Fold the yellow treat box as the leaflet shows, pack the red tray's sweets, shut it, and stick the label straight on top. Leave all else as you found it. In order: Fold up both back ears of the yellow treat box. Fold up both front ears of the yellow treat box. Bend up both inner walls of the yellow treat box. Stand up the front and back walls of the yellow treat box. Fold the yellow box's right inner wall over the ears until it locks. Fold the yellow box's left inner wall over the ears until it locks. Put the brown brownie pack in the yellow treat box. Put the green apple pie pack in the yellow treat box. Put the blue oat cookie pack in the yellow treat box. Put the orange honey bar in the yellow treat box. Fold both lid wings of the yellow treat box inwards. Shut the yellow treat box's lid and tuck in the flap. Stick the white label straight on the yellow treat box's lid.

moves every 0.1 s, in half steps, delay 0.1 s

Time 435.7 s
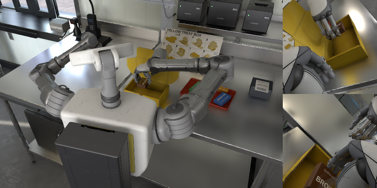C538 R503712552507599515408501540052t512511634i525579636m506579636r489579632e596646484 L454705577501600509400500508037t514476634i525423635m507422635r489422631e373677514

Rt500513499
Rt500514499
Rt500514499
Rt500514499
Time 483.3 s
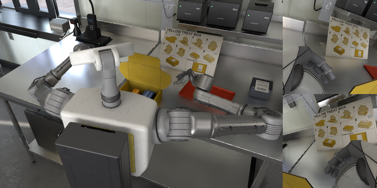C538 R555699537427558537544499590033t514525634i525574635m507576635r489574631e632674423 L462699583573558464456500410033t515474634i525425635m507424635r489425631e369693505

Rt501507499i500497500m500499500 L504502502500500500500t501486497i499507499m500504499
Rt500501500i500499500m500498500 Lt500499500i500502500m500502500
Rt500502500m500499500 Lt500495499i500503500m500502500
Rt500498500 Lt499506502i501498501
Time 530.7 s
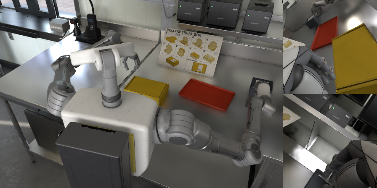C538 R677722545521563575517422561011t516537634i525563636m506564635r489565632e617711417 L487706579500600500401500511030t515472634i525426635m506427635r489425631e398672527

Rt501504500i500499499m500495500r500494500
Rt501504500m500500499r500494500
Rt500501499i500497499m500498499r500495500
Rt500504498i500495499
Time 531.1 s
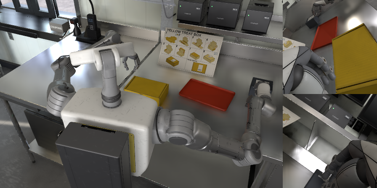C538 R677722545521563575517422561005t517540635i525561635m506562636r489557632e617711417 L486706579500600500401500511030t515472634i525426635m506427635r489425631e398672527

Rr500497499
Ri499497500
hold
hold
R495494491i500498499
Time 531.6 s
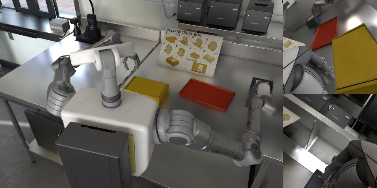C538 R677722545521563575516422561004t517539634i525559636m506560635r489556632e617711417 L487706579500600500401500511030t515472634i525426635m506427635r489425631e398672527

R492486483
R489472470
R484454455t500502500i499496499m500498500r500497499
R481430444
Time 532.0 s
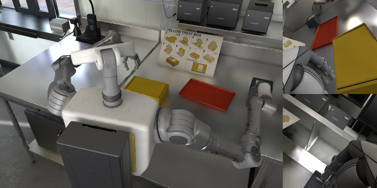C538 R676719541521563575517423561001t517542633i525558635m506560635r489555632e616713415 L487706580500600500401500511030t515472634i525426635m506427635r489425631e398672527

R481418447
R485408457t500502499i500498499e501502480
R490410471t500503499i500498499m500499499
R494438487
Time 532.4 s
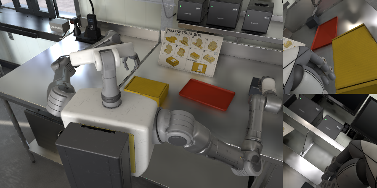C538 R673702531521563575517422561000t517543634i525556635m506559635r489554631e615716407 L487706579500600500401500511030t515472634i525426635m506427635r489425631e398672527

R495472494t500502500
Rm500499500
hold
R499498499
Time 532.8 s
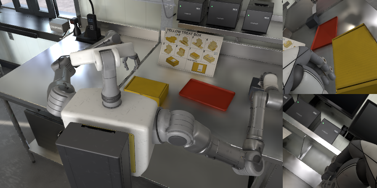C538 R673697530521563575517422561000t517543634i525556635m506559635r489554631e616715407 L487706579500600500401500511030t515472634i525426635m506427635r489425631e398672527

hold
R473494503496502501500
R427488509486504502500
R390482513481506503500
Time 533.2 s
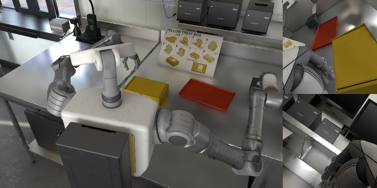C538 R670697531521565573518424562000t517543634i525556635m506558635r489554631e615715408 L487706579500600500401500511030t515472634i525426635m506427635r489425631e398672527

R379480513483506502500
R379486513489506502500
R382488513491504502500
R380490514493502501500e450536549
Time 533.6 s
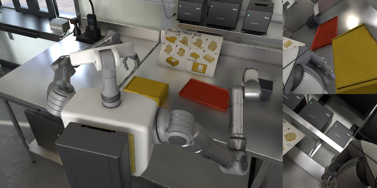C538 R646694533523572565522431569000t517543634i525556635m506558635r489554631e606725415 L486706579500600500401500511030t515472634i525426635m506427635r489425631e398672527

R380490514494502500500
R379492515
R380492514497502500500
R382492513
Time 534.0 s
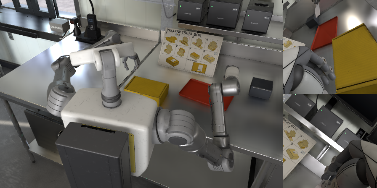C538 R623693536524574562523433571000t517543634i525556635m506558635r489554631e596732424 L486706579500600500401500511030t515472634i525426635m506427635r489425631e398672527

R382492513497500500500
R382494513497500500500
R382494513
R382494513
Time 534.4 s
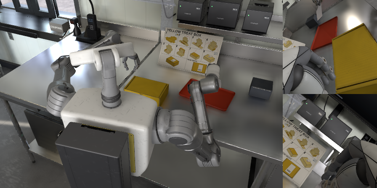C538 R599692539525575561524434571000t517543634i525556635m506558635r489554631e584737433 L486706579500600500401500511030t515472634i525426635m506427635r489425631e398672527

R382492513500500500500
R383494514500502500500t500503499
R383494514e447500540
R383494514501500499500e473490536
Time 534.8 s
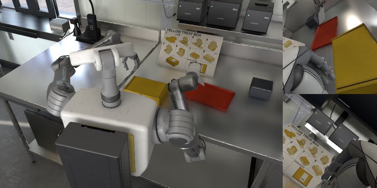C538 R575691542526575561525434571000t517543634i525557635m506558635r489554631e569740443 L486706579500600500401500511030t515472634i525426635m506427635r489425631e398672527

R385492513503500497500e493484536
R385494513506502497500e497480541
R385494513509502498500e492478542
R385498513511500498500e492478542
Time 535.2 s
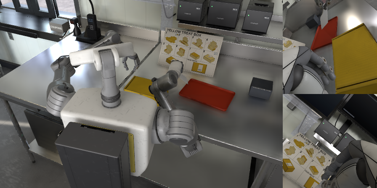C538 R551689545528572563524431568000t517543634i525557635m506558635r489554631e565737450 L486706579500600500401500511030t515472634i525426635m506427635r489425631e398672527

R385502513516500497500e492476542
R385508513519500494500e490476539
R386512512522500494500e490474539
R386518512527500494500e476482533
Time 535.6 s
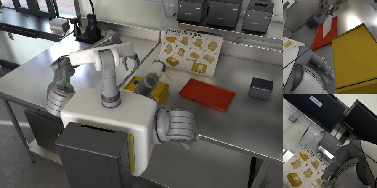C538 R527690549532563570522423559000t517543634i525557635m506558635r489554631e562733459 L486706579500600500401500511030t515472634i525426635m506427635r489425631e398672527

R386522512530500494500e458494522
R410518508524498494500e457500512
R453508502513498496500e478500506
hold
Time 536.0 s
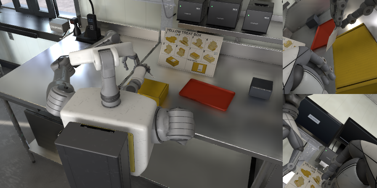C538 R507693551535548581519412544000t517543634i525557635m506558635r489554631e555730464 L486706579500600500401500511030t515472634i525426635m506427635r489425631e398672527

hold
hold
hold
hold
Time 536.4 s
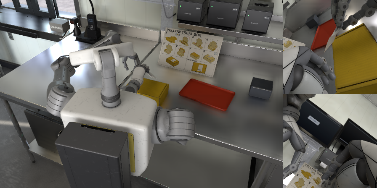C538 R507693551534548581519412544000t517543634i525557635m506558635r489554631e554731464 L486706579500600500401500511030t515472634i525426635m506427635r489425631e398672527

R506500497
R509500498
hold
hold
